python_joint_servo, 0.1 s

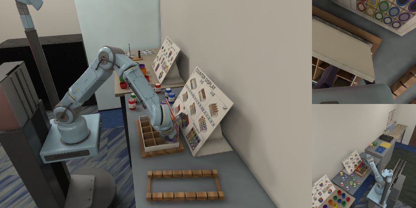R joints 15 41 -33 95 38 67 50, 563 -276 65, 35 24 -91, 60 -80 2, 53. Torso joints 410. Base. Camera 388 -971 694, 12 84 -52, 98 -17 -4
arm.servo_j([0.265, 0.708, -0.569, 1.650, 0.655, 1.177, 0.864])
arm.gripper.move(0.053)
torso.move(0.410)
base.move(0.000, 0.000, 0.000)

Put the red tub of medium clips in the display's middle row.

arm.servo_j([0.262, 0.696, -0.575, 1.641, 0.634, 1.196, 0.876])
